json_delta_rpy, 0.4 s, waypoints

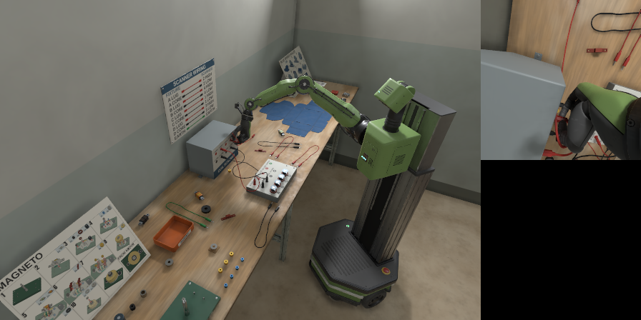R 644 -426 145, 84 39 -39, -41 -5 -91, 0, tips 14 35 106, 19 55 109, 7 45 63, -10 44 55. Base. Camera 1072 859 1059, -27 -75 -61, -94 35 -1

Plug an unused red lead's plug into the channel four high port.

{"arm": {"position": {"x": 3.4, "y": -5.5, "z": 1.9}, "rotation": {"roll": -0.3, "pitch": -0.3, "yaw": -0.7}, "thumb": {"thumb_x": 6.3, "thumb_y": 20.1, "thumb_z": -12.4}, "index": {"index_x": 4.6, "index_y": -19.3, "index_z": -14.0}, "middle": {"middle_x": 0.0, "middle_y": 0.0, "middle_z": -0.1}, "ring": {"ring_x": 0.0, "ring_y": -0.4, "ring_z": 0.4}}, "base": {"forward": 0.1, "left": 0.0, "turn_left": 0.0}}
